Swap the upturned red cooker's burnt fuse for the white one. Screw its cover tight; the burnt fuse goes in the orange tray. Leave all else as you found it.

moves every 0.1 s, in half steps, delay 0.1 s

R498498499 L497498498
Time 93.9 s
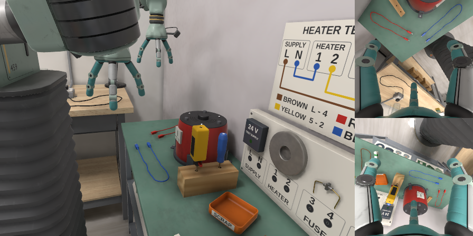C521 R460541389500600500480500598142t500418647i571541647m429541647e473495322 L478528488500600500520500402142t500582647i571459647m429459647e416473522

B503501504
B512502513
B524504526
B534505537
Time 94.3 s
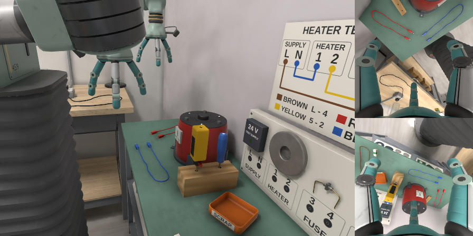C521 R462540392500600500477500597142t500418647i571541647m429541647e476495325 L478527491500600500523500403142t500582647i571459647m429459647e416473524

R510502507 B539507543
B540507544
B537507540
L485490497 B530505533
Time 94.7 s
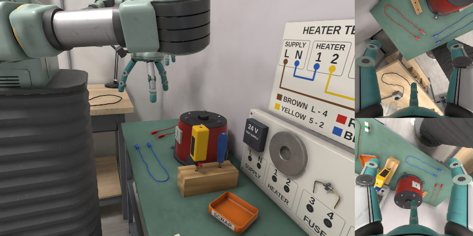C521 R480541412499600500465500594142t500418647i571541647m429541647e499495344 L483529513499600500535500406142t500582647i571459647m429459647e416473535

B520503522
hold
hold
hold
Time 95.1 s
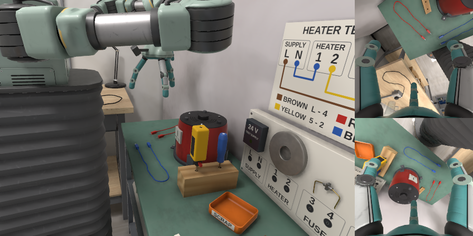C521 R485541421500600500460500592142t500418647i571541647m429541647e511495357 L482528522500600500540500408142t500582647i571459647m429459647e413473542

hold
hold
hold
hold
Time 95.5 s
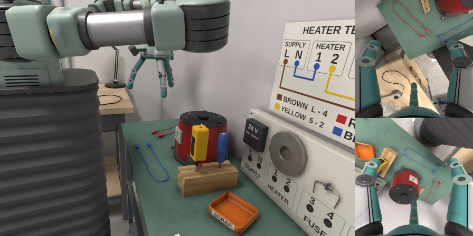C521 R484541420500600500460500592142t500418647i571541647m429541647e511495357 L482528520500600500540500408142t500582647i571459647m429459647e414473541

hold
hold
hold
hold
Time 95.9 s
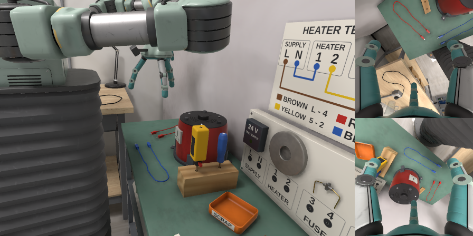C521 R484541420500600500460500592142t500418647i571541647m429541647e511495357 L482528521500600500540500408142t500582647i571459647m429459647e414473541

R501498498500498500500t500501500i499500500m501500500 L499498497500498500500t500499500i499501500m501501500
R508502496500486500500t500509500i492496500m508496500 L499504494497486498500t500495500i496503500m504503500
R514504490500470500500t500512500i490494500m510494500 L499510487492470494500
R526508479500440500500t500511500i491494500m509494500 L497518479483448489500t500495500i496502500m504502500
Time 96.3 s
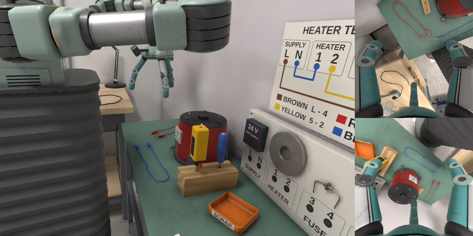C521 R485541420500600500456500590138t500423647i566539647m434539647e511495357 L482529520501600499544499410142t500579647i568461647m432461647e414473541

R539512471500412500500t500508499i491495499m509495499 L496524471477430487500t500496500i496502500m504502500
R550518466500390500500t500506500i491495500m509495500 L495530468472420488500i496502500m504502500
R555520465501380498500t500505500i491495500m509495500 L496530466469418489500t500497500i496502500m504502500
R559520463501378498500t500506500i490494500m510494500 L498530467467418492500t500497500i496502500m504502500
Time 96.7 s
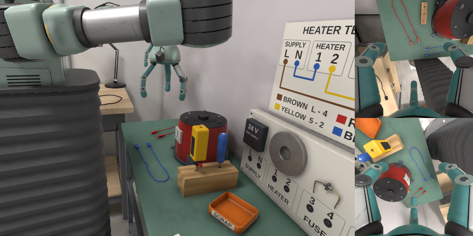C521 R493544415499600500414500551112t500434647i555532647m445532647e509493349 L482534515511598487578483439131t500574647i563464647m437464647e410482546

R557520462501376498500t500507500i490494500m510494500 L498530467462418496500i496502500m504502500
R557520462500376500500t500508500i490494500m510494500 L498530467460418499500t500497500i496502500m504502500
R557520462500374500500t500508500i490494500m510494500 L497532469457420502500t500497500i496502500m504502500
R559520463500374500500t500508500i490494500m510494500 L497532469454422503500t500497500i496502500m504502500
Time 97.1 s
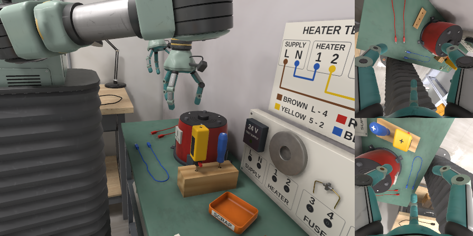C521 R504548408500600500403500475090t500442647i544525647m456525647e507490339 L483540509524593473596473492122t500570647i559466647m441466647e404493551

R556520463501376498500t500508500i490494500m510494500 L497532469452424506500t500497500i496502500m504502500
R554518464501380498500t500508500i491495500m509495500 L496530466450426510500t500497500i496502500m504502500
R550516466501390498500t500511500i495497500m505497500 L498530467448428513500t500497500i496502500m504502500
R540512474501414498500t500512500i496498500m504498500 L498532467444432515500t500496500i496502500m504503500
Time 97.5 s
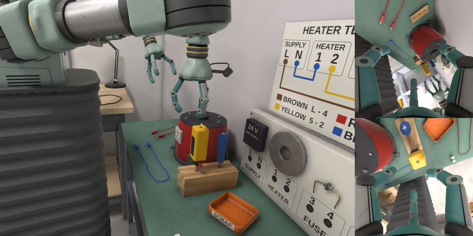C521 R515552402500600500450500414066t500452647i533519647m467519647e504489332 L483546503536584461588483545112t500566647i554468647m446468647e398504553

R526508484500442500500t500508500i499499500m501499500 L497532469443434517500t500496500i496502500m504503500e469548503
R511502491498470499500t500507499i489493497m511493497 L497532469440436520500t500496500i496503500m504503500e470546501
Rt500503500i499500500m501500500 L497530469440440520500t500496500i496503500m504502500e474542499
R498498499t500507498i492496497m508496497 L496526473449452518500t500496500i496503500m504502500
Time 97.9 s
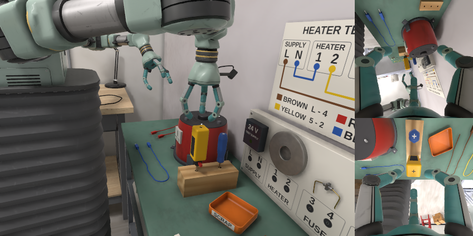C521 R520554399500600500482500402050t500463646i527515646m473515646e503488330 L483552497546573449561515578102t500562647i550471647m450471647e391513554

Rt500501500i505503501m495503501 L497518479461464515500t500496500i496502500m504502500
Ri504502501m496502501 L499508487477480509500t500496500i496502500m504502500
Lt500496500i496502500m504503500
Lt500496500i496502500m504503500
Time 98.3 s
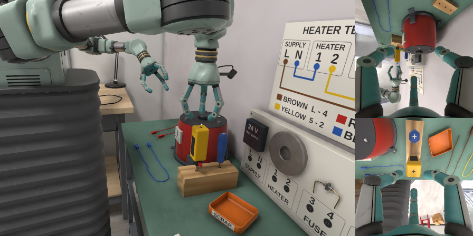C521 R520554399500600500482500402052t500465646i529517646m471517646e503488331 L483555493552565444542538582093t500557647i546474647m454473647e388518554

Lt500496500i496502500m504503500
Lt500496500i496503500m504502500
Lt500496500i496503500m504502500
Lt500496500i496503500m504502500
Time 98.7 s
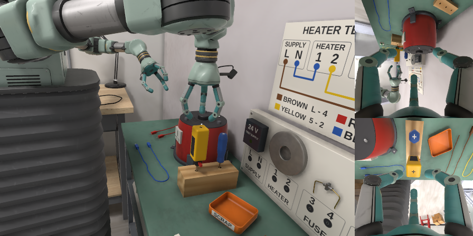C521 R520554399500600500482500402054t500465646i530517647m470517647e504488331 L483555493552564444541539582083t500552647i541476647m459476647e388518554

R497496498 L497496498t500495500i496502500m504502500
L495494497t500495500i495502500m504502500
R497496498 Lt500495500i495502500m504502500
Lt500495500i495503500m504503500
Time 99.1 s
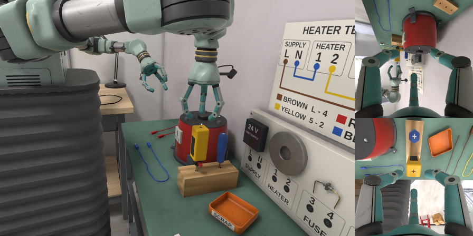C521 R520554399500600500482500402054t500465646i530517647m470517647e503488330 L483555493552564444542539582072t500547647i537479647m463479647e387518554

Lt500495500i496503500m504503500
Lt500495500i495503500m505503500
Lt500495500i495503500m505502500
Lt500495500i495503500m505502500
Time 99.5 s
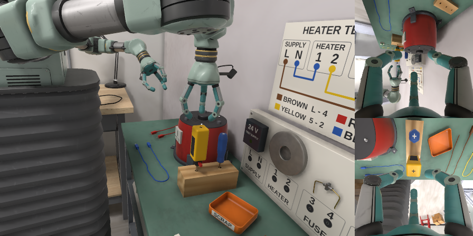C521 R520554399500600500482500402054t500465646i530517647m470517647e503488330 L483555493552564444542538582061t500541647i532482647m468482647e387518554

Lt500494500i495503500m505503500
Lt500494500i495503500m505503500
Lt500494500i495503500m505503500
Lt500494500i495503500m505503500
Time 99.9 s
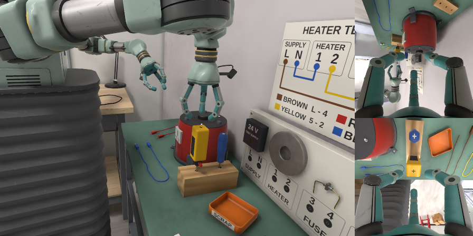C521 R520554399500600500482500402054t500465646i530517647m470517647e503488330 L483555493552564444542538582047t500534647i526485647m473485647e387518554

Lt500494500i495503500m505503500
Lt500494500i495503500m505503500
Lt500494500i495503500m505503500
Lt500494500i495503500m505503500
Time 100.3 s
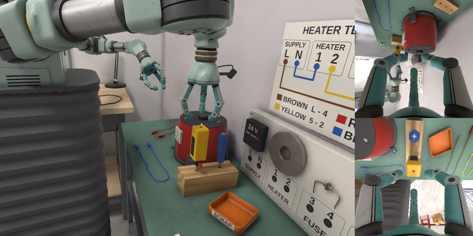C521 R520554399500600500482500402054t500465646i530517647m470517647e503488330 L483555493552564444542538582034t500527647i520488647m479488647e387518554

Lt500494500i495503500m505503500
Lt500494500i495503500m505503500
Lt500494500i495503500m505503500
Lt500494500i495503500m505503500
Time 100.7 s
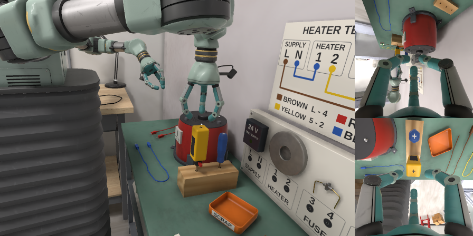C521 R520554399500600500482500402054t500465646i530517647m470517647e503488330 L483555493552564444542538582021t500520647i515492647m484491647e387518554

Lt500494500i495503500m505503500
Lt500494500i495503500m505503500
Lt500494500i495503500m505503500
Lt500494500i494503500m505503500
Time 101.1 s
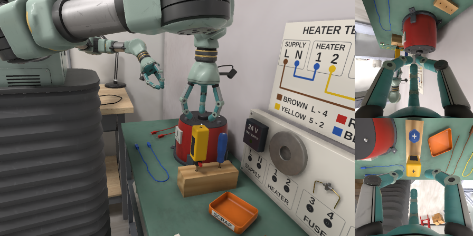C521 R520554399500600500482500402054t500465646i530517647m470517647e503488330 L483555493552564444542538582007t500512647i509495647m490494647e387518554

Lt500494499i495503499m506503499
R498504499 Lt500494499m505503499
R503522499503504499500 Lt500495497i493504496m506504496
R504546501503508499500 Lt500495498m506504496
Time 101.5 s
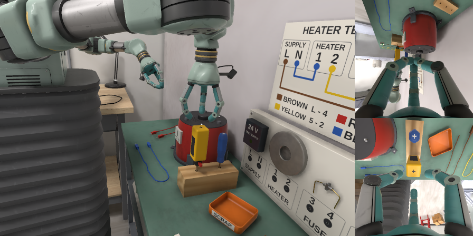C521 R520554399500600500482500402054t500465646i530517647m470517647e503488330 L483555493552564444542538582000t500508647i507496648m493496648e387518554

R504572501 Lm507504496
R503590499500504500500
R501600498
R498596499
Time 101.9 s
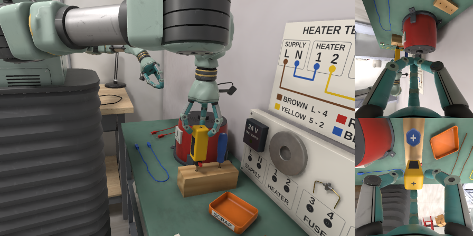C521 R521568399500600500478500402054t500465646i530517647m470517647e505495331 L483555493552564444542538582000t500507647i506496647m493496647e387518554

R496586499
R496568499
R498548499
R498528499
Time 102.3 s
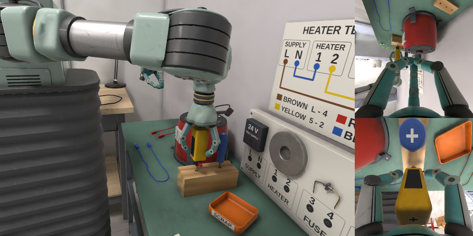C521 R521584399500600500478500402054t500465646i530517647m470517647e506505333 L483555493552564444542538582000t500507647i506496647m493496647e387518554

R498512499
Lt500496498m506504497
hold
R497498498
hold
Rt500504501i495497500m505497500
hold
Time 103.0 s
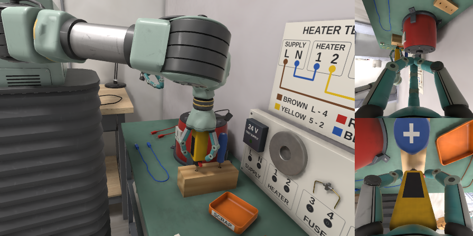C521 R521587399500600500478500402054t500465646i530517647m470517647e506507333 L483555493552564444542538582000t500508647i506496647m493496648e387518554

Rt500505500
Rt500500499i499500500m505497500 Li494503497
Rm505497500 Lm505503497
Rt500504499i496497499m504498499
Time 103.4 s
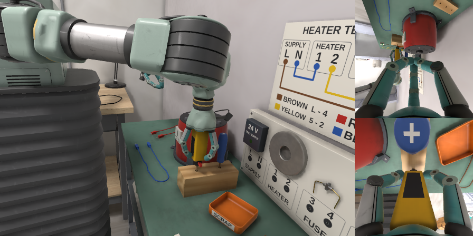C521 R521587399500600501478500402046t500467647i527516647m475515647e506507333 L483555493552564444542538582000t500508647i506496648m493496648e387518554

Rt500517495i480488492m517490492 Lt500497498
Rt500528489i467481481m529483482
R499492497t500533484i462478474m535480475
R498474499i464477475
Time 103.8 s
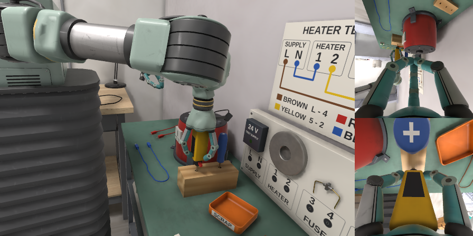C521 R521587399500600500478500402041t500469646i525515647m477513646e506507333 L483555493552564444542538582000t500508647i506496648m493496647e387518554

R498446499 Lt500496498
R498408499t500530485
R497380501500504500500i466475475
R495358504500512500500
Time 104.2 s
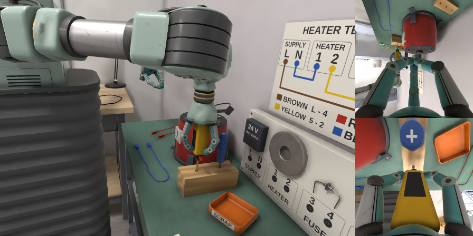C521 R521579399500600501478501402040t500471646i524516646m478512646e505503332 L483555493552565444542539582000t500508647i506496648m493496647e387518554

R488360507500534500500
R477384516500570500500e497440515
R469416525499604502500e503464524 L498496492498500499500
R461444532499626502500i465475474m533481477 L501494474495502497500
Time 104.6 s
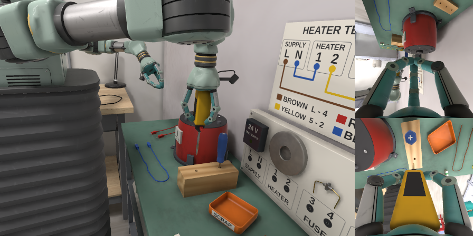C521 R519555400500600501458501409039t500470646i524516646m479512645e504490331 L483555493552564444542538582000t500508647i506496648m493496647e387518554

R460458533499634502500 L504488447491504492500
R461466532500638500500 L507482411485506487500
R461468532500638500500 L509476383480508484500
R460468531500638500500 L512474365476508481500
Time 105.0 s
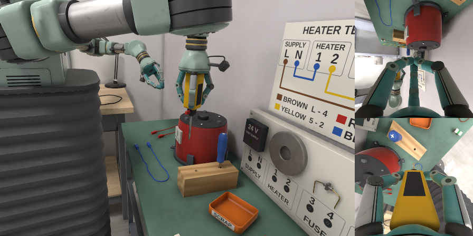C521 R512546407500600500405500470039t500470646i524515646m479512645e506489336 L484553484553559439545541579000t500508647i506496648m493496647e390521553

R460468531500638500500 L512472361476508479500
R460466531502638501500i466474474 L511472360474508478500e571560463
R460466531502636501500 L510472361474508478500e573572453
R460468531502632501500 L511474363473506479500e575584440
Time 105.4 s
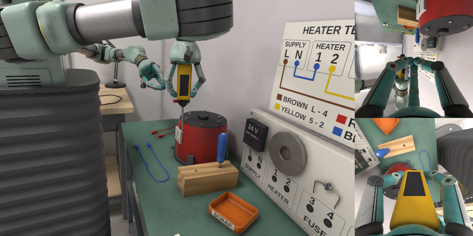C521 R505541413501600500416500555039t500470646i524515646m479512645e508490343 L487548459556542429555546570000t500508647i506496648m493496647e402530548

R465472527500618500500 L509476376476506481500
R474478521500590500500 L508480404481504485500
R482484512500558500500 L504486437490502490500
R489490505500528500500 L500492468495500494500i495503497m504503497
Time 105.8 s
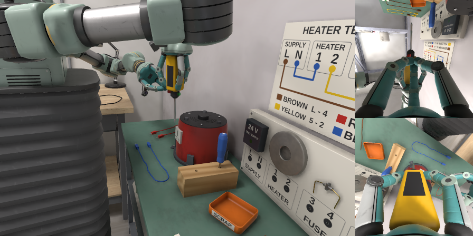C521 R499536418501600500477500597039t500470646i525515646m479512645e510492350 L489544436557524421563549560000t500508647i506496648m493496647e414545537

hold
Ri466474474m532482478
hold
R497496501
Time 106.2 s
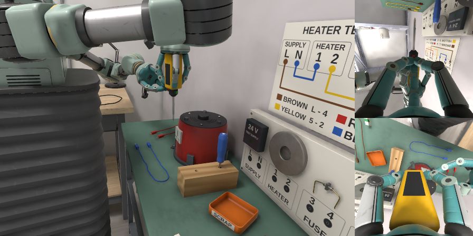C521 R498536419501600500489500599039t500470646i525515646m479513645e510492352 L489543432557521421564549559000t500508647i506497647m493497647e415549533

hold
L498498499
L504498491
L509498480t500497498
L514496473
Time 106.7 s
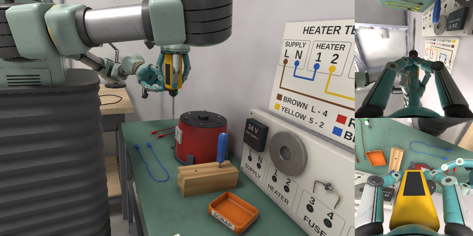C521 R498536419501600500489500599039t500470646i525515646m479513645e510492352 L490543432557521421564549559000t500508647i506497647m493497647e416549533

L514496473e530502481
Ri466473473m531481479 L511496476
L511498481m505503497
Li495502497
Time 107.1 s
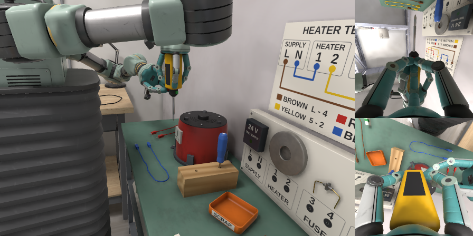C521 R499536419501600500489500599039t500470646i525515646m479512645e510492352 L492543427557521421564549559000t500508647i506497647m493497647e420551530

hold
L489498509
L476498525502500501500
R499496512500490500500 L462500556503498502500
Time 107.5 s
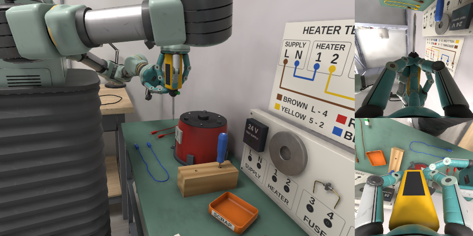C521 R499536419501600500489500599039t500470646i525514646m479512645e510492352 L493543426557521421564549559000t500508647i506497647m493497647e422551528

R505496528500476500500m530482480 L452502588507498504500e426444573
R518496563500450500500 L457508613512496511500e415416585
R530496595497424501500 L468514626519496515500e420396581
R539496621497400501500 L481520627521494519500e430400564
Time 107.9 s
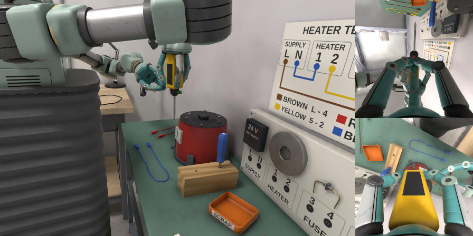C521 R500536424500600500474500597039t500470646i525514646m479512645e510491356 L486544441558526423561548562000t500508647i506497647m493497647e409543540

R544498634498388499500 L490522629524494521500e435416550
R545498637500384500500 L492522625524494521500e442430536
R544498631500386500500 L493520621524494521500
R539498614500398500500 L492522618525492520500
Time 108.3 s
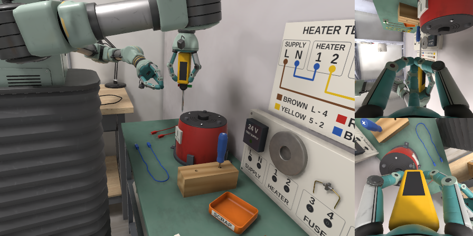C521 R508536448500600498419501559039t500470646i525514646m479512645e508484379 L484549466556544430553546571000t500508647i506497647m493497647e396526551

R532498592501416498500 L492522615525492520500
R518502558501446498500 L492518594520494516500
R508508527501472498500i465473472m529482481 L496510567515496513500
R502512504 L498504535510498507500
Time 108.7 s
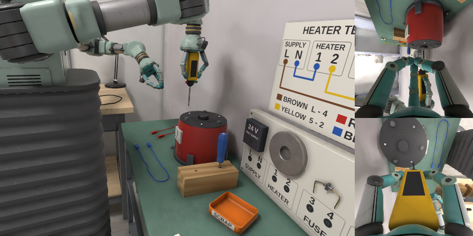C521 R515537467500600497400500508039t500470646i525514646m479512645e502481398 L483554488553560440544541580000t500508647i506497647m493497647e388519553

R501512496 L499500512
R499506494
R498500496
hold
